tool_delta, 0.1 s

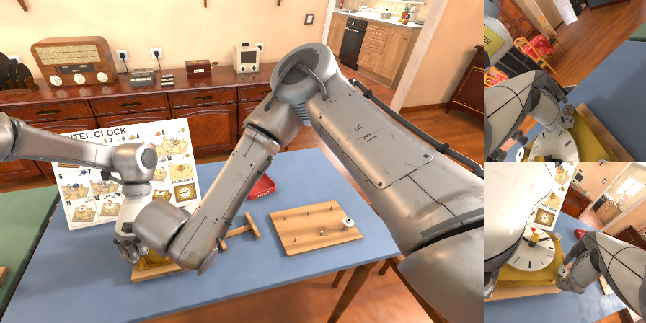R -123 539 372, 1 100 3, 26 -3 97, 18, tips 15 26 134, 16 75 136, 7 47 80, -11 43 71. L -262 540 334, 0 100 -3, -3 3 100, 19, tips 15 -26 134, 17 -76 136, 7 -47 80, -11 -43 71. Base. Camera 637, 0 61 79, 100 0 0

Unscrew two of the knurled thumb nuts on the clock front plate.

R500500500500500500497t500503500i500496500m500500500r500500500 L500500500500500500496t501496500i500505500m500500500r500499499 B500500500
